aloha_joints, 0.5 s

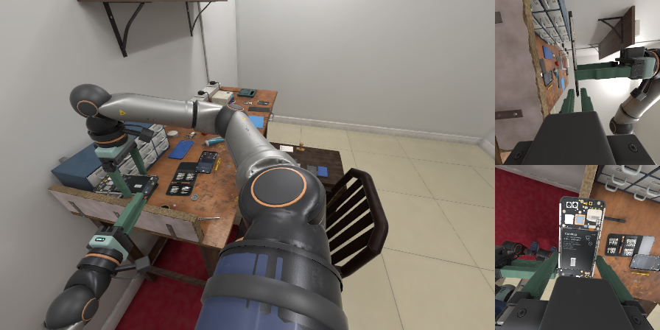R joints 76 63 -62 95 -96 105 -160, 448 -367 210, 1 0 -100, 17 -99 0, 73. L joints 60 -7 -92 72 -114 -8 -95, 404 -321 200, 18 -98 1, -1 1 100, 12. Torso joints 322. Camera 60 -82 591, 18 -74 -65, -97 -24 0
[1.047, -0.116, -1.599, 1.250, -1.993, -0.137, -1.663, 0.15, 1.324, 1.100, -1.077, 1.663, -1.669, 1.841, -2.792, 0.92, 0.322]

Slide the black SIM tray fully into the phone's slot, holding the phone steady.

[1.018, -0.070, -1.577, 1.306, -1.998, -0.119, -1.693, 0.15, 1.325, 1.101, -1.076, 1.665, -1.668, 1.841, -2.791, 0.80, 0.322]
